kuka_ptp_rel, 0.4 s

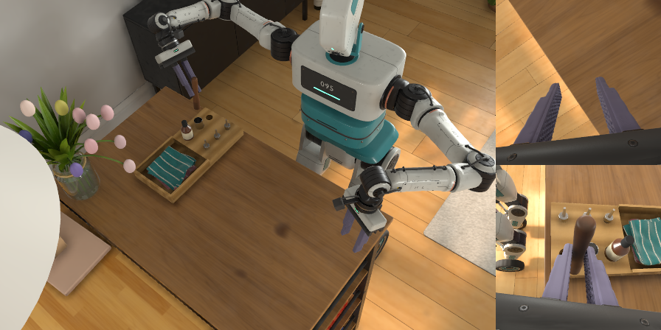R joints 95 104 -78 97 -48 97 101, 323 -436 1094, 18 64 -75, 98 -19 8, 18. L joints 101 62 -84 101 96 -95 15, 480 312 1062, 15 -8 -99, -43 -90 0, 51. Torso joints 377. Base. Camera 1119 608 2344, -42 -44 -80, -63 77 -9

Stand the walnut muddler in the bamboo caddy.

R: PTP_REL {A1 0.27, A2 3.40, A3 -4.68, A4 6.58, A5 3.04, A6 -6.35, A7 4.67}
R: GRIP(0.0)
L: PTP_REL {A1 -0.05, A2 -0.02, A3 -0.04, A4 0.02, A5 -0.04, A6 0.07, A7 0.03}
